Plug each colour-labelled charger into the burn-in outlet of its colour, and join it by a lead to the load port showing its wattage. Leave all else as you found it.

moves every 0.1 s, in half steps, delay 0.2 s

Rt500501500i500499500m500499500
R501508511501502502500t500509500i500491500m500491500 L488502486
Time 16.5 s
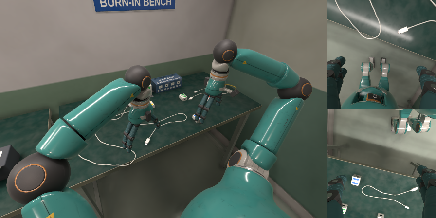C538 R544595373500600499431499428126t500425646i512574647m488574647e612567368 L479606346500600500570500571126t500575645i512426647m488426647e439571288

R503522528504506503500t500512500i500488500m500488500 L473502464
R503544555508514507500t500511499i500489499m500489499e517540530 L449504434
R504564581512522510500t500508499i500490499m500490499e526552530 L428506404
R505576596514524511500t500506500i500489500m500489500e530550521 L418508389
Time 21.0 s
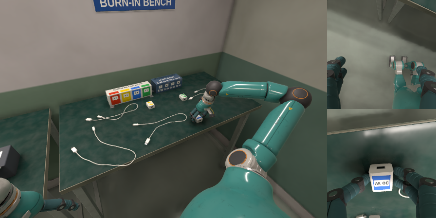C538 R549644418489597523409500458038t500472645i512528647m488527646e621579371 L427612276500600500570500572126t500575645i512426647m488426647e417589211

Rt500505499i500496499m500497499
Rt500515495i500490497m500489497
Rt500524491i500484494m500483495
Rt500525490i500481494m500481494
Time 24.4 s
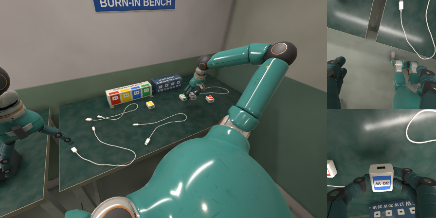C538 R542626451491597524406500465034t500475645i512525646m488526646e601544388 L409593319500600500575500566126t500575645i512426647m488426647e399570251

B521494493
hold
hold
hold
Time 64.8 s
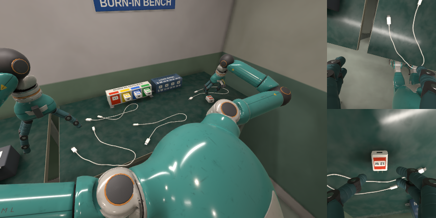C538 R578631467493597525404500472054t500464645i512535647m488535647e631595400 L409593335500600500576500565126t500575645i512426647m488426647e396570270

hold
hold
R503516496500502500500
R505534493500504500500
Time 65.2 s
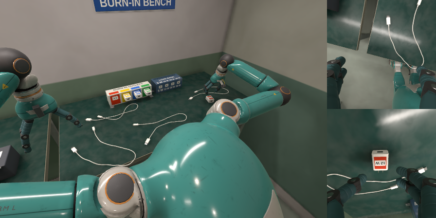C538 R578631467493597525404500472054t500464645i512535647m488535647e631595400 L409593335500600500576500565126t500575645i512426647m488426647e396570270

R505546493500504500500
R504548494
R501542497500502500500
R499534498e503490492
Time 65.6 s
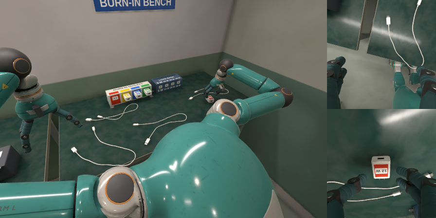C538 R579639466494597525403500475054t500464645i512535647m488535647e632596397 L409593335500600500576500565126t500575645i512426647m488426647e396570270

R500518500e502486495
R500506500
hold
hold
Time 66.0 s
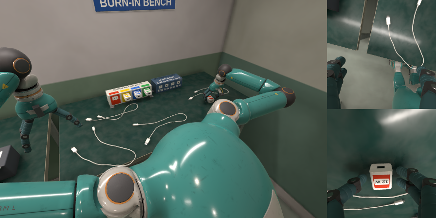C538 R579644466494597525403500475054t500464645i512535647m488535647e632594396 L409593335500600500576500565126t500575645i512426647m488426647e396569270

Rt500504500i500495499m500495499
Rt500505500
Rt500505500i500495500m500495500
Rt500505500i500495500m500496500
Rt500505500i500496500m500496500
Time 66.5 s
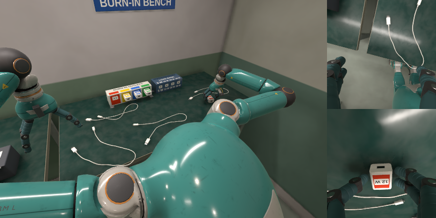C538 R579644466494597525403500475045t500468645i512531646m488530646e632594396 L409593335500600500576500565126t500575645i512426647m488426647e396570270

Rt500505500i500495500m500495500
Rt500505500i500495500m500495500
Rt500499500i500500501m500499500
Rt500509497i500494498m500494498
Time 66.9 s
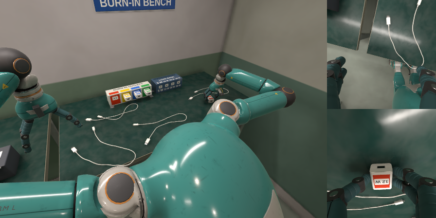C538 R579644466494597525403500475037t500473646i512526647m488526647e632594396 L409593335500600500576500565126t500575645i512426647m488426647e396570270

Rt500519493i500487496m500487496
R500498500t500526490i500481494m500482494
R500482500t500524491
R495462498i500481494m500481494
R474434493500498500500e491494522
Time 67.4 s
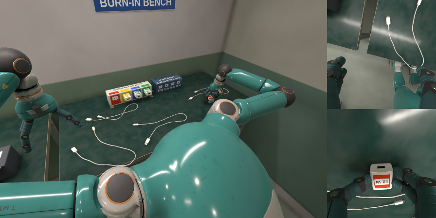C538 R579643466494597525403500475033t500475645i512526646m488525646e632594396 L409593335500600500576500565126t500575645i512426647m488426647e396570270

R445414485
R411434475498496501500
R384470469498494501500e461470571
R371494466498492501500e450468579
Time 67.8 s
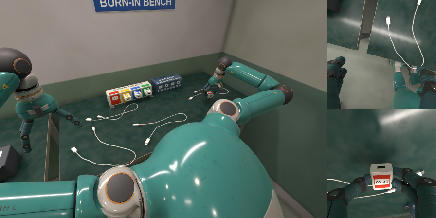C538 R571629464493596525403500474033t500475645i512526646m488525646e629590404 L409593335500600500576500565126t500575645i512426647m488426647e396570270

R369500465499492503500e440466581
R369502462499492503500
R369500462499492503500
R370502464498492501500
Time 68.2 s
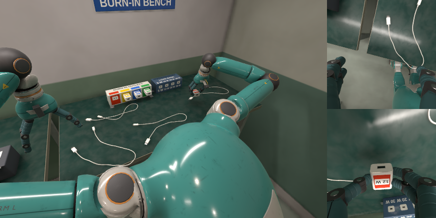C538 R543627457492597524405500469033t500475645i512526646m488525646e615582421 L409593335500600500576500565126t500575645i512426647m488426647e396569270

R370502464498492501500
R370500464499494503500
R373500465499494503500e382468550
R399500472499494503500e402474531
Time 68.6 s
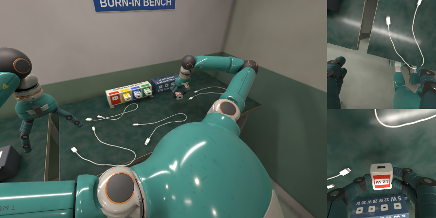C538 R515627449491597524407500464033t500475645i512526646m488525646e592574437 L409593335500600500576500565126t500575645i512426647m488426647e396570270

R429498479e430482517
R445500485499496503500e445480507
R447502484498494501500e447452493
R437500480e435418477
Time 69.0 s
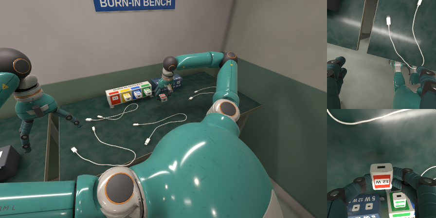C538 R495627444489597523408499461033t500475645i512526646m488525646e574569441 L409593335500600500576500565126t500575645i512426647m488426647e396570270

R417498477500496500500e409410465
R399498472500494500500
R384502469498494501500
R376504466498494501500
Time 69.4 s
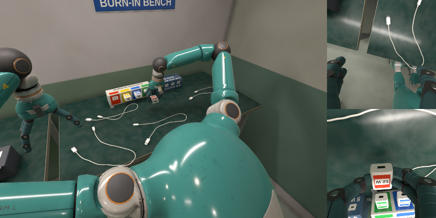C538 R480626440488597523409499458033t500475645i512526646m488525646e555553436 L409593335500600500576500565126t500575645i512426647m488426647e396570270

R371502466499494503500
R370502469499492503500
R374514489
R384528513501494502500
